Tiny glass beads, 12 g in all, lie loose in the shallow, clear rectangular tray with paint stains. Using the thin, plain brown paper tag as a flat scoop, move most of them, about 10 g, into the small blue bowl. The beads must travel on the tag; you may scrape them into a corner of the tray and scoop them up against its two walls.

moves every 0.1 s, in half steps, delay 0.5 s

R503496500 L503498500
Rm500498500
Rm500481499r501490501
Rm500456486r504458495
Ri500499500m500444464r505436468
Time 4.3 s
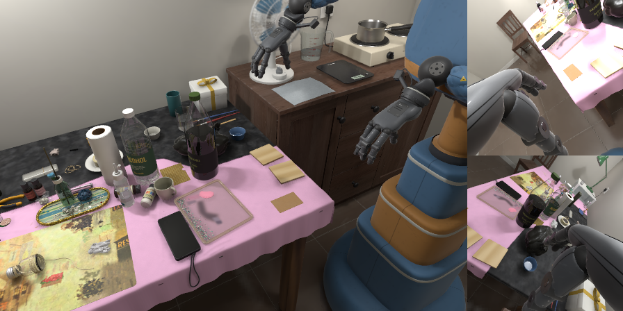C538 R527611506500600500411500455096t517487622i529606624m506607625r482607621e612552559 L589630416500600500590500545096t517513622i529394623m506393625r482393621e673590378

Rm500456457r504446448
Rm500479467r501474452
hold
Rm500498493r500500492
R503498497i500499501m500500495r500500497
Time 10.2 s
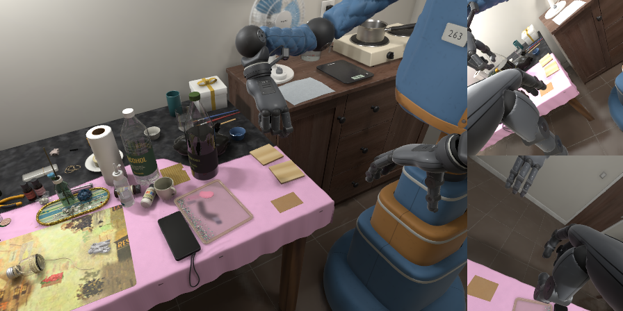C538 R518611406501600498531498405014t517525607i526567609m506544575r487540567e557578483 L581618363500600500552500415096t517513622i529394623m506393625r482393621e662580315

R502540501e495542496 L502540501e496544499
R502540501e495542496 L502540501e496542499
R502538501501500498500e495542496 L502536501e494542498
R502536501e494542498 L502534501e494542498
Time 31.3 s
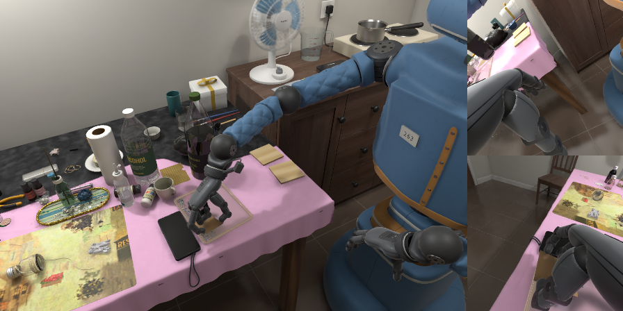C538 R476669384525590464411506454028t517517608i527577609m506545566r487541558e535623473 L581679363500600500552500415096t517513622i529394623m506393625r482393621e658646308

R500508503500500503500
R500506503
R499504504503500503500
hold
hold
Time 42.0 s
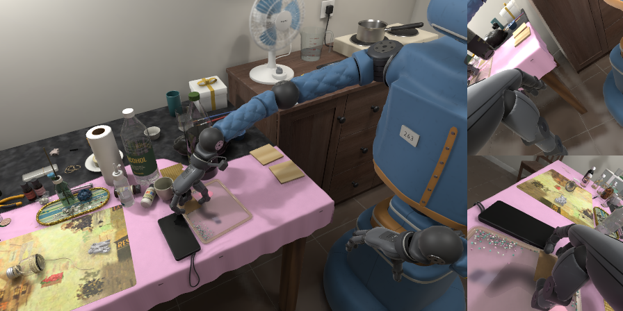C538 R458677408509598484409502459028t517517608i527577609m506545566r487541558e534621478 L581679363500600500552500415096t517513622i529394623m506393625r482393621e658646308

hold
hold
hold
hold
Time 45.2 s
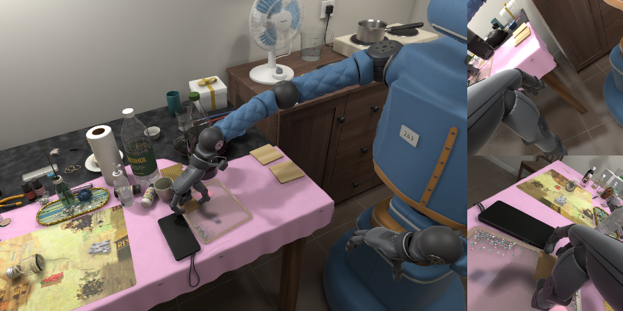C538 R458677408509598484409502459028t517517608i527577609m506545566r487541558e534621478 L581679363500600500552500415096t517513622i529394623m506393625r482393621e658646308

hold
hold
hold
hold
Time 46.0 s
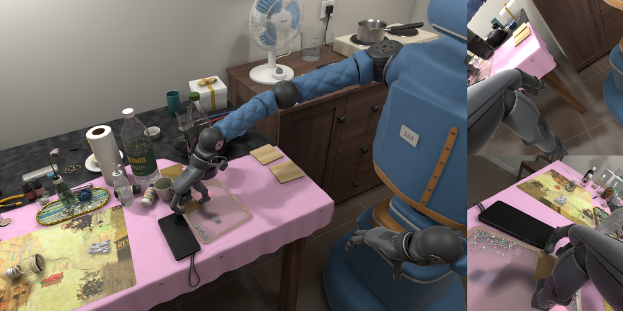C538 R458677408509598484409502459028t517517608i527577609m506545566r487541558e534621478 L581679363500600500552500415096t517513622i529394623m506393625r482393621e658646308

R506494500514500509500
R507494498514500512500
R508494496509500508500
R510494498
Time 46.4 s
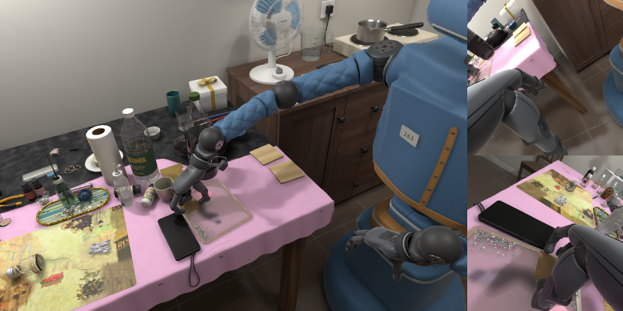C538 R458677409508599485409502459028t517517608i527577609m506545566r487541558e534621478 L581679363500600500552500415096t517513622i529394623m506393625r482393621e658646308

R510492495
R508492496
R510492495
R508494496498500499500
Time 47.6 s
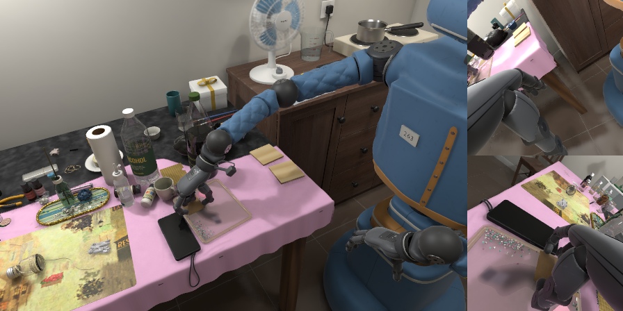C538 R461675406502600494409500459028t517517608i527577609m506545566r487541558e534619478 L581679363500600500552500415096t517513622i529394623m506393625r482393621e658646308

R516496500
R524494499
R531494500
R538494501
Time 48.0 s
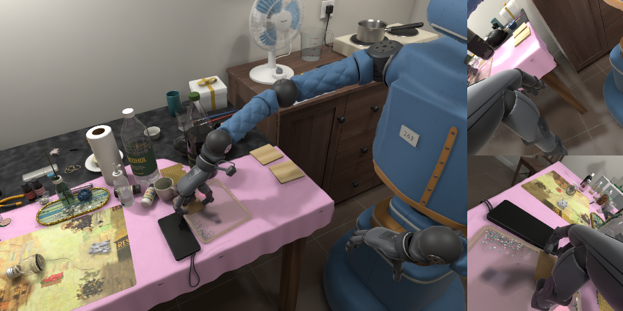C538 R461675406502600494409500459028t517517608i527577609m506545566r487541558e534619478 L581679363500600500552500415096t517513622i529394623m506393625r482393621e658646308

R546494502
R553494506
R562492508500496500500e503500539
R569490511500494500500e504498545
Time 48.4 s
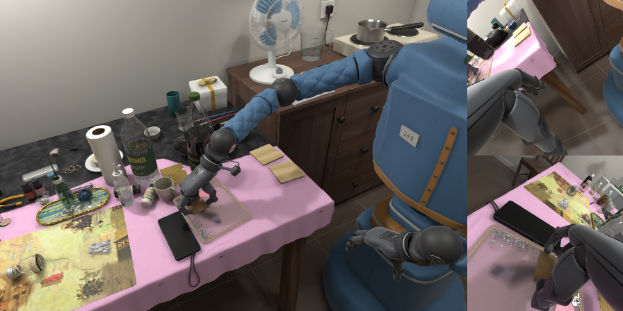C538 R464675406502600494409499459028t517517608i527577609m506545566r487541558e534620481 L581679363500600500552500415096t517513622i529394623m506393625r482393621e658646308

R577490518498492499500e506500549
R582490524498490499500
R584488531501490498500
R584486537501490498500
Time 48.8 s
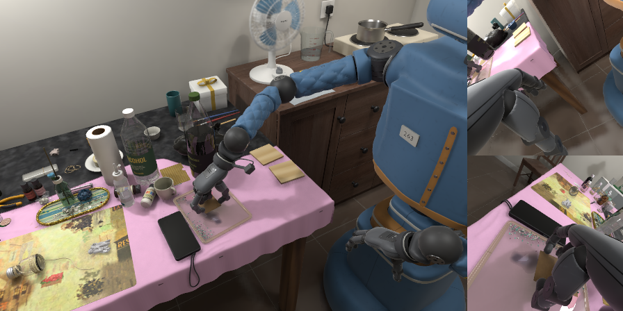C538 R475674407502600493409499459028t517517608i527577609m506545566r487541558e534621488 L581679363500600500552500415096t517513622i529394623m506393625r482393621e658646308

R582488543501490498500
R575488550500490500500
R570488557500490500500e524484568
R565488563501490498500e527478567
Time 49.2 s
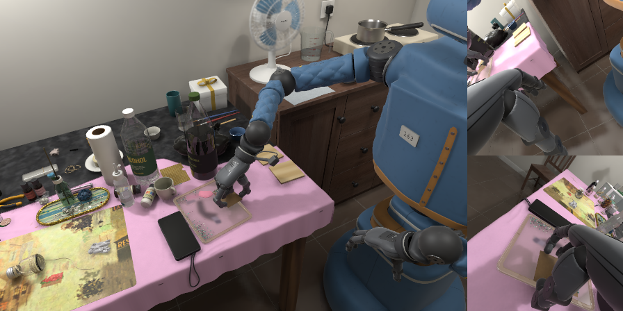C538 R493672412502600493412499453028t517517608i527577609m506545566r487541558e536621503 L581679363500600500552500415096t517513622i529394623m506393625r482393621e658646308

R560488569500490497500e534476571
R552490575500488497500
R542490580500490500500
R534492584500490500500
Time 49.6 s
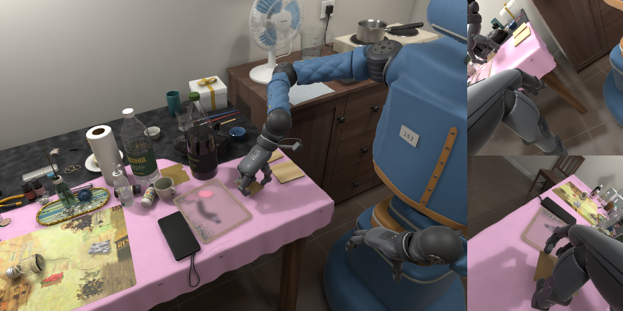C538 R510670423502600494416498446028t517517608i527577609m506545566r487541558e541619518 L581679363500600500552500415096t517513622i529394623m506393625r482393621e658646308

R525494584501490498500
R517494588501490498500
R507494587500490500500
R500494589500490500500
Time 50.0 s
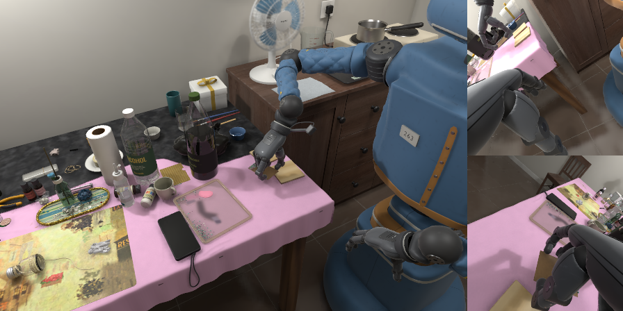C538 R520668437503600494420499440028t517517608i527577609m506545566r487541558e547615531 L581679363500600500552500415096t517513622i529394623m506393625r482393621e658646308

R493496589501490498500
R487498586501490498500
R483500585500490500500
R478500581500492500500
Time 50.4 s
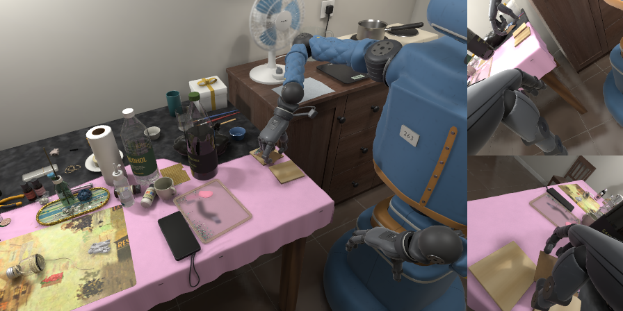C538 R524667456504600494424499435028t517517608i527577609m506545566r487541558e561606547 L581679363500600500552500415096t517513622i529394623m506393625r482393621e658646308

R475498573502494501500
R475498563
R478498554e512500505
R478500547e507506504
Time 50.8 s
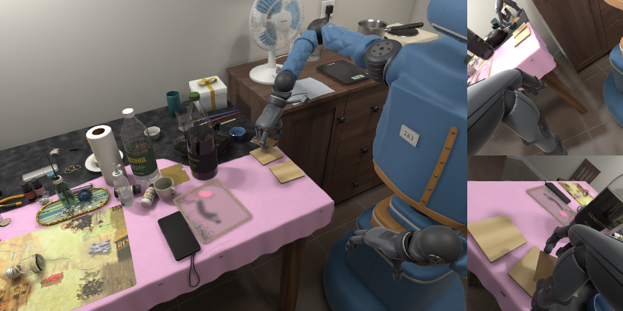C538 R522667475505600494429499429028t517517608i527577609m506545566r487541558e575597557 L581679363500600500552500415096t517513622i529394623m506393625r482393621e658646308

R479500540
R482500534
R488498527
R490498521
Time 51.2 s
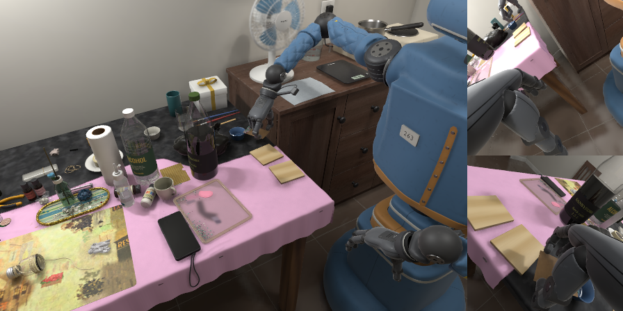C538 R516667490504600495432499427028t517517608i527577609m506545566r487541558e582592560 L581679363500600500552500415096t517513622i529394623m506393625r482393621e658646308

R494498513
R496496507
R500496503
hold
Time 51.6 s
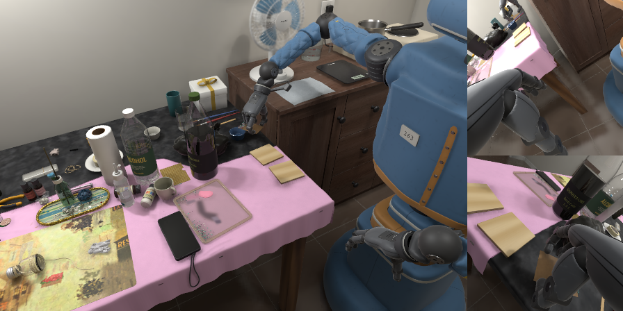C538 R511668499504600495432499427028t517517608i527577609m506545566r487541558e584593560 L581679363500600500552500415096t517513622i529394623m506393625r482393621e658646308

hold
hold
hold
R501498498
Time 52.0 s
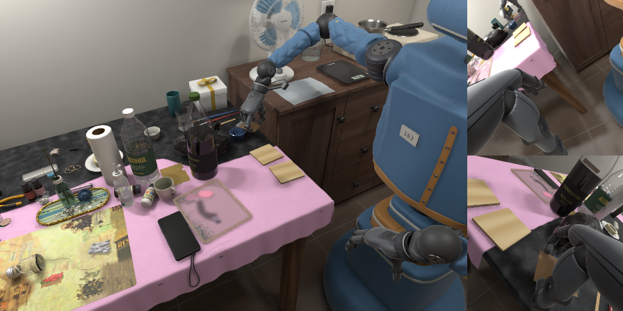C538 R510668501504600495432499427028t517517608i527577609m506545566r487541558e584593560 L581679363500600500552500415096t517513622i529394623m506393625r482393621e658646308

hold
R503496497
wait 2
R504500498505500497500
R503502497512500495500
R502502494514500493500
R503502497512500495500
R503498497512500495500
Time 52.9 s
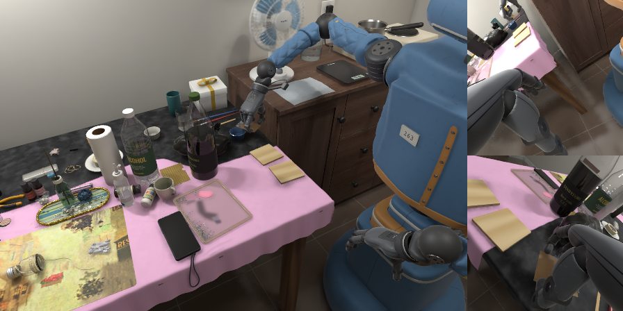C538 R510668501504600495432499427028t517517608i527577609m506545566r487541558e584593560 L581679363500600500552500415096t517513622i529394623m506393625r482393621e658646308

R503496497511500493500
R501494498511500493500
R501494498511500493500
R500494497511500493500
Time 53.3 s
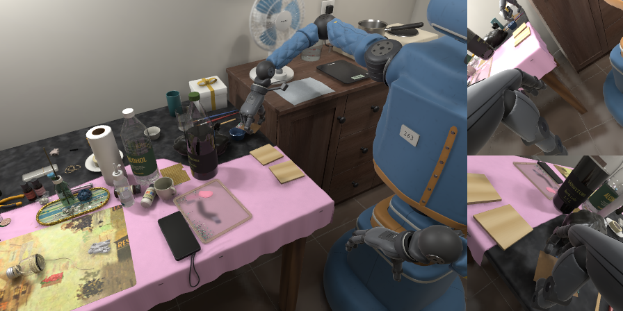C538 R510669501508600502432507427028t517517608i527577609m506545566r487541558e581594560 L581679363500600500552500415096t517513622i529394623m506393625r482393621e658646308

R500496497511500493500
R501496498507500495500
hold
R503496500
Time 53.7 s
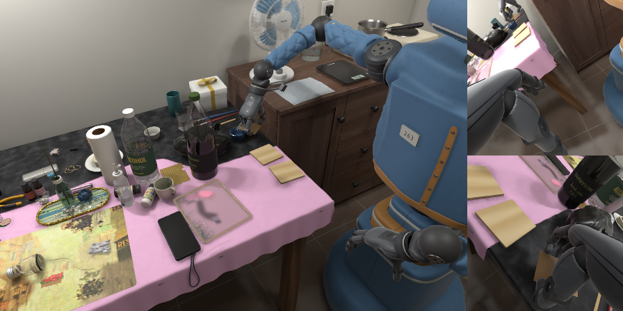C538 R510669501513598512433517428028t517517608i527577609m506545566r487541558e578595558 L581679363500600500552500415096t517513622i529394623m506393625r482393621e658646308

hold
hold
hold
hold
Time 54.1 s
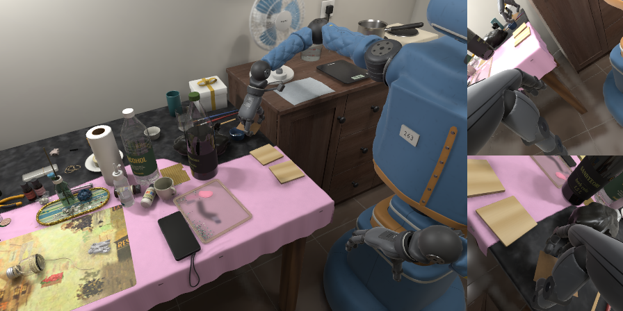C538 R510668501517597517433525430028t517517608i527577609m506545566r487541558e575597557 L581679363500600500552500415096t517513622i529394623m506393625r482393621e658646308

hold
hold
R508492491490500505500
R514486480482500509500
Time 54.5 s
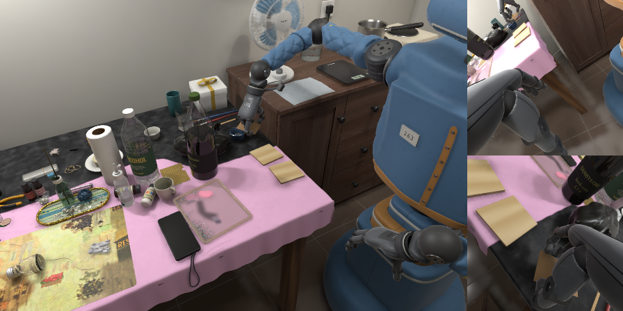C538 R510668501517597517433525430028t517517608i527577609m506545566r487541558e575597557 L581679363500600500552500415096t517513622i529394623m506393625r482393621e658646308

R525484464480500512500
R532484443480502512500
R536486426481504513500
R538490412483508511500
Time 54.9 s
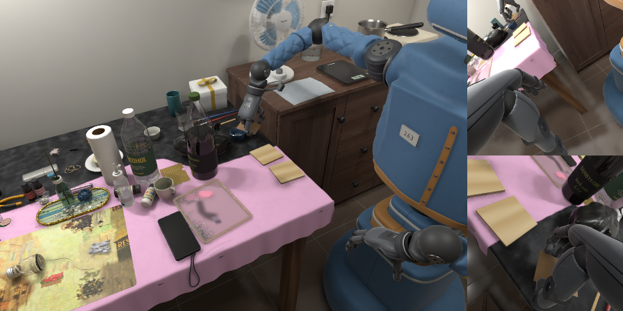C538 R510668501517597517433525430028t517517608i527577609m506545566r487541558e575597557 L581679363500600500552500415096t517513622i529394623m506393625r482393621e658646308

R536494405488510508500
R530494402495510503500
R523496399500510500500
R517498399500512500500
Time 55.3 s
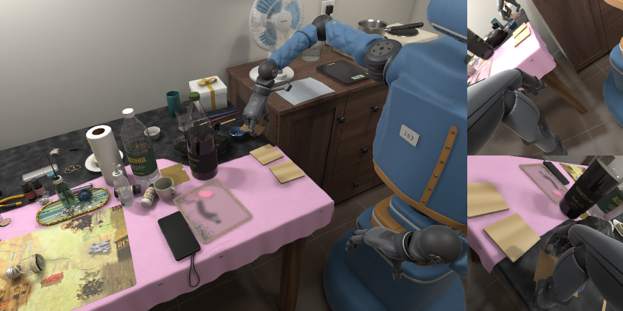C538 R514666492510599503432509427028t517517608i527577609m506545566r487541558e580594559 L581679363500600500552500415096t517513622i529394623m506393625r482393621e658646308

R512500400500512500500
R507500399499510502500e418552430
R498500397499510502500e416550416
R493502397500510500500e421548407
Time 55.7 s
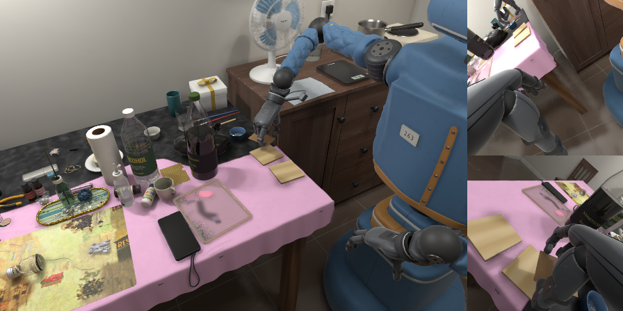C538 R522665469504600494427499432028t517517608i527577609m506545566r487541558e571600555 L581679363500600500552500415096t517513622i529394623m506393625r482393621e658646308

R487506400500510500500
R480506402500512500500
R473506401500510500500
R466506403499510502500
